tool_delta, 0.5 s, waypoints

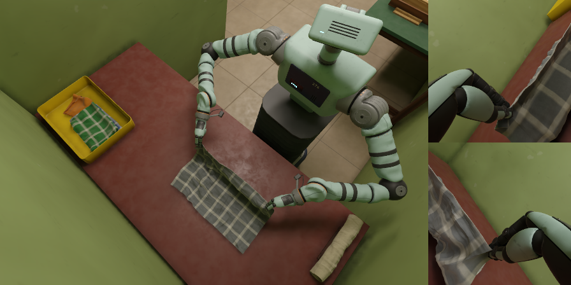R -55 1042 450, -12 90 -43, -24 -44 -86, 0, tips 11 35 105, 18 40 105, 5 36 104. L 235 1043 175, -42 89 -15, 84 45 29, 0, tips 12 -31 106, 15 -43 105, 3 -41 105. Base. Camera 1178, 1 91 40, 100 -1 0

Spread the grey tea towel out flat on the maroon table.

R525437519501501497500t503520492i498488495m500497498 L526563519498502503500t503478491i502514494m501506497 B500500500
